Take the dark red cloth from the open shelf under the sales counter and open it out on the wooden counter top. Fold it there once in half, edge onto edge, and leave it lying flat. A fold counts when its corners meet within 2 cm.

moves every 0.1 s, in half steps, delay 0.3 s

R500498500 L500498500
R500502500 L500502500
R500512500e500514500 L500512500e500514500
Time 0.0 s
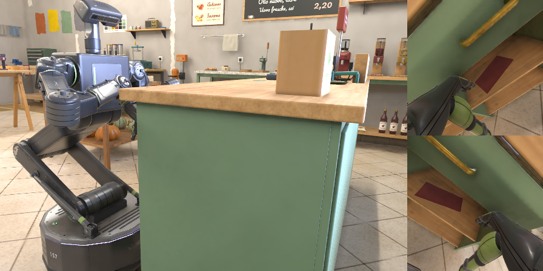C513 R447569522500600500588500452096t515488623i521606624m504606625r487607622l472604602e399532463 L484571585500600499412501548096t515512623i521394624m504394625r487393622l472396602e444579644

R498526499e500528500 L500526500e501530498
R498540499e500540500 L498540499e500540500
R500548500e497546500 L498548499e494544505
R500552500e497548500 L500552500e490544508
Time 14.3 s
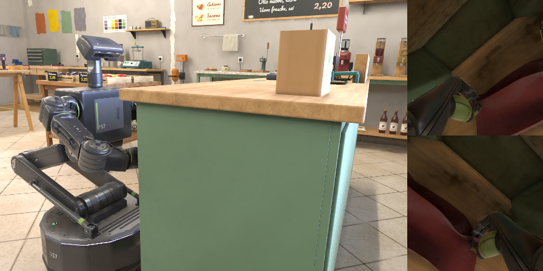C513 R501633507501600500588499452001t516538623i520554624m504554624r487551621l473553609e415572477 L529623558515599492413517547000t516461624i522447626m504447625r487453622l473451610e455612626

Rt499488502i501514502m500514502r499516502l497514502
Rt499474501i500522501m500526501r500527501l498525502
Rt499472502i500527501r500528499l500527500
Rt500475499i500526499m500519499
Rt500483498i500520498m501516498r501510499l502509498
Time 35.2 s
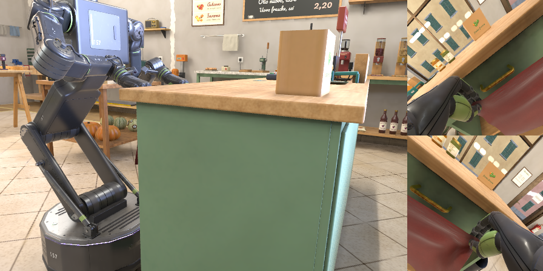C513 R450538521530594484582466455000t516539623i521554625m504554624r488549622l473551610e394498467 L479536573530594484418534546000t516461624i522447626m504447625r488453622l473451610e409534652

R500468500e497462500 L500468500e494456505
R500474500e497468500 L500474500e495464504
R498480499e500480500 L500480500e498478503
R498488499e500490500 L499488502e500490500
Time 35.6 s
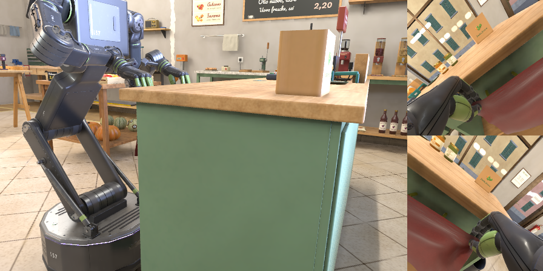C513 R450530521530594484582466455000t516539623i521554625m504554624r488549622l473551610e394489467 L479528573530594483418534546000t516461624i522447626m504447625r488453622l473451610e408525652

Le500498500
R500496500
hold
hold
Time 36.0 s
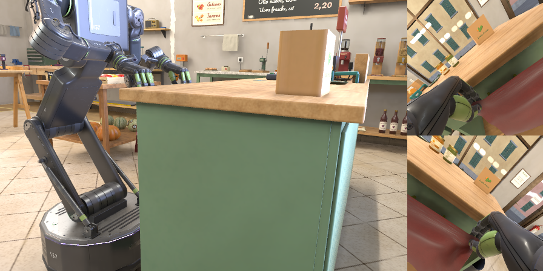C513 R450527521530594484582466455000t516539623i521554625m504554624r488549622l473551610e393484467 L479525573530594484418534546000t516461624i522447626m504447625r488453622l473451610e408519653

hold
R505466479504500508500 L508464479504498508500
R510432458509500519500 L514432456510498517500e597528392
R506416450513500524500 L511416446513500524500e641512382
R501422457512498521500 L503422453513500524500e653486400
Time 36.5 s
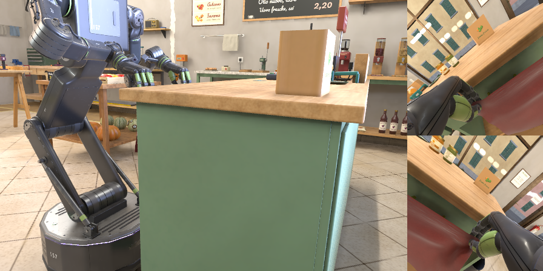C513 R450527521530594484582466455000t516539623i521554625m504554624r488549622l473551610e393484467 L479525573530594484418534546000t516461624i522447626m504447625r488453622l473451610e408519653

R502442470509498516500 L505440469510500517500e621476428
R504460481505500511500 L507460480506500509500e582476452
R507470483504500508500 L506470485504500508500e560476466
R509472484503500507500 L507470480503502507500e571466479
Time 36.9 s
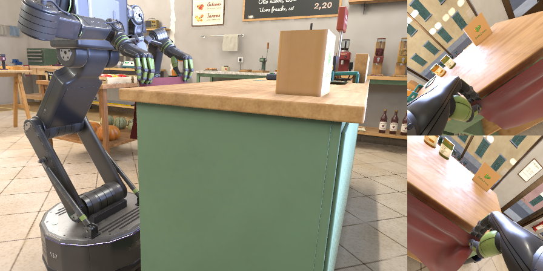C513 R451512512516598491586482452000t516539623i521554625m504554624r488549622l473551610e389471459 L480510564516598491414518547000t516461624i522447626m504447625r488453622l473451610e433521631

R510472482503500507500 L510468475501502506500e628422526
R527474475 L532476476503498507500e632406538
R556476466502500504500 L560482474e581430506
R571484462502500501500 L570488463e537466482
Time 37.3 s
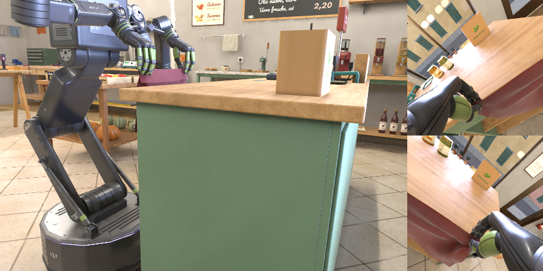C513 R453505508509599495587489452000t516539623i521554625m504554624r488549622l473551610e388464456 L481502559510599495413511548000t516461624i522447626m504448625r488453622l473451610e449515623

R569494460 L568494462
R540514477498500496500 L540514477498500496500
R500538500496500492500e493520503 L502538501497500493500
R471548517e484522499 L473550518
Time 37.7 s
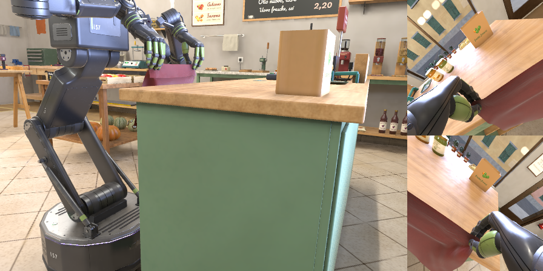C513 R463501501506600497587493452000t516539623i521554625m504554624r488549622l473551610e389460456 L492499553506600497412507548000t516461624i522447626m504448625r488453622l473451610e469501626

R463544521 L462544522498502496500
R495530504 L492530504498502499500
R541516480502502501500 L539518479500500503500
R574508461502502504500m500497499 L575508459
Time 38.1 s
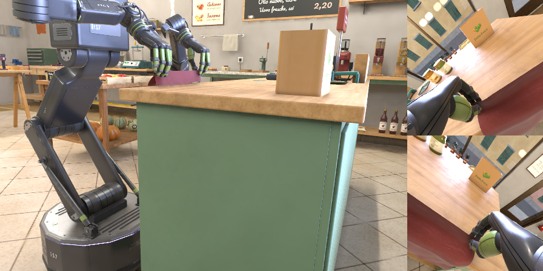C513 R466508499509599495587490452000t516539623i521554625m504554624r488549622l473551610e388463456 L495505551509600496412510547000t516461624i522447626m504448625r488453622l473451610e467503629

R583502455502500504500 L585502455500500503500m500502499
R584496456502498504500e537488514 L585498455500500503500
R584494456e540486516 L583496455500500503500
R583494455502500501500e542490520 L583494455502500501500
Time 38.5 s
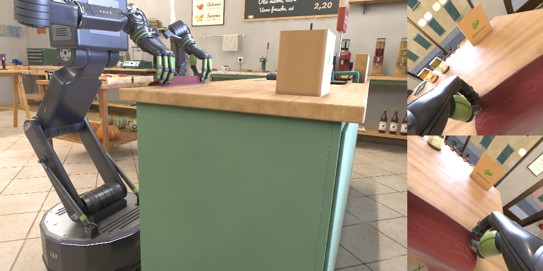C513 R472513496508600496587491451000t516539623i521554625m504554624r488549622l473551610e390465457 L501510548508600496413509548000t515461624i522447626m504448625r488453622l473451610e466503628

R583496455502500501500e546494525 L585496455502500501500
R584496456502500501500e554488531 L585498455502500501500
R584496456502500501500 L584498454500500503500
R576496461502500504500 L575498459500500503500
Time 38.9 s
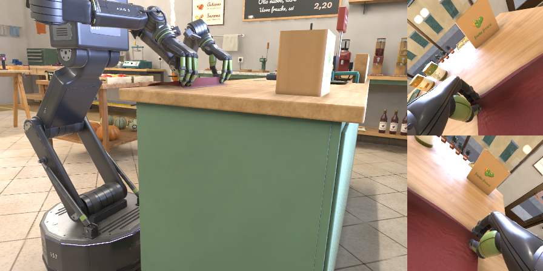C513 R490513486505600497587494452000t516539623i521554625m504554624r488549622l473551610e399463461 L519510538505600497412506548000t515461624i522447626m504448625r488453622l473451610e472497617

R563500469504500505500 L562498468502500504500
R540498481502500504500 L538498480502500504500
hold
hold
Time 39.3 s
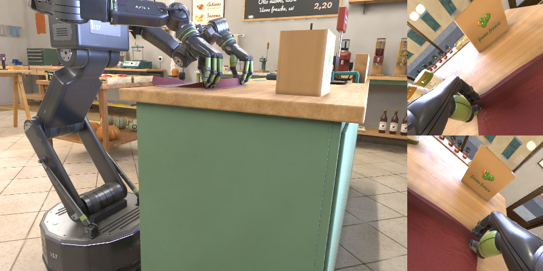C513 R507513476502600499588498452000t516539623i521554625m504553624r488549622l473551610e410461469 L537510528502600499412502548000t515461624i522447626m504448625r488453622l473451610e477487605

hold
hold
hold
hold
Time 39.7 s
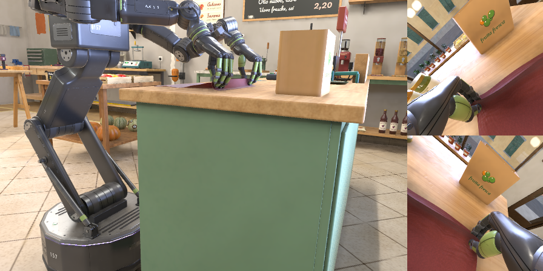C513 R513513473500600500588500452000t516539623i521554625m504553624r488549622l473551610e415460473 L542511526500600500412500548000t515461624i522447626m504448625r488453622l473451610e478482600

R496498502 L497496500
hold
hold
hold
R497504500t500507498i499496499m500499500r500501500l499501500 L497504500t501492498i499506498m500501500r500499500l499499500
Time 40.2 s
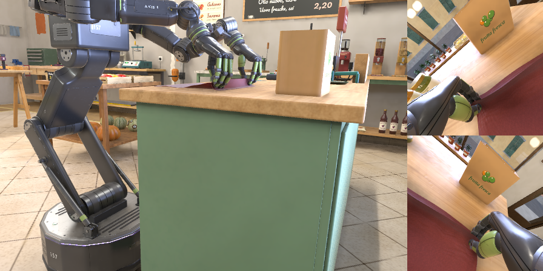C513 R512513473500600500588500452000t516539623i521554625m504553624r488549622l473551610e415460472 L542510526500600500412500548000t515461624i522447626m504448625r488453622l473451610e478482600

R499510502t500496501i500507501m500509502r499510502l498509502 L499510502t500503500i499494500m500491501r499488502l497489502
Rt499479502i500522502m500524502r499528502l497524502 L499508502t500521502i499482501m500480502r498471502l497472502
R500504500t500470501i500527501m500528501r499531501l501528501 Lt500530501i499471500m500469501r500462500l500469501
R504506498t500473500i500526500m501525500r501523499l501523499 L504506501t500527500i500472500m500474500r501474498l502475498
R505508496502500501500i500524497m501520498r501509498l501513498 L506508499t500521498i500473497m500479498l502486498
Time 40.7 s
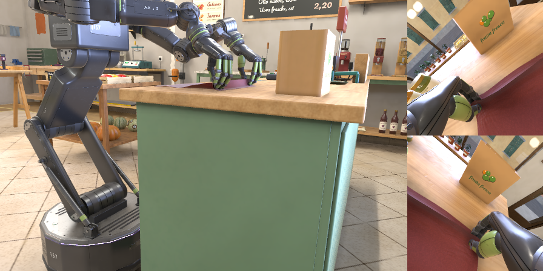C513 R512514473500600499588499452001t515539623i521554625m504554625r487551622l472553610e415461473 L542511525501600500412501548000t515461624i522446626m504447625r487450622l471448610e478483600

R505506496i500519497m501515498r501506498l501509498 L506508499t500513498i500481497m500486498r501497499l502493498
R504504498i500514498m500512499 L506506499t500509499i500486498l501496499
R504504498 L504504501i500497500m500493500
R504502498t500501500i500495501m500504501r500502500 L504504501t500495501i500508502m500500501r500504500l500502499
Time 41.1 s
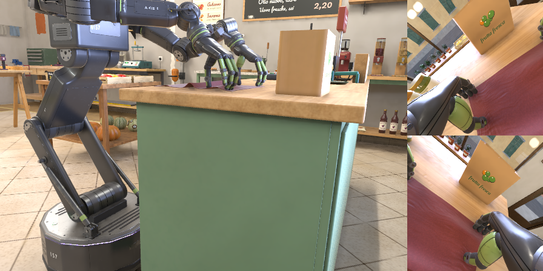C513 R513514473501600500588499452061t515509624i521585625m504585624r487581622l471583610e415461473 L542511525501600499412501548060t515491624i521415624m504416624r487416622l471414610e478482599

R502502497t500502501i500491502m500502502 L504504501t500482500i500516502m500506501l500501499
R502504497t500507501i500492502m500501502r500498500l500498500 L504504501t501468497i500520501m500510501l499500499
R504504498t500512500i500493502m499497502 L504504501t502465494i500519499m500510500l499498498
R504504498t501517499i500492501m499496501 L504506501t502478495i500515498m500510499r500505500l499502498
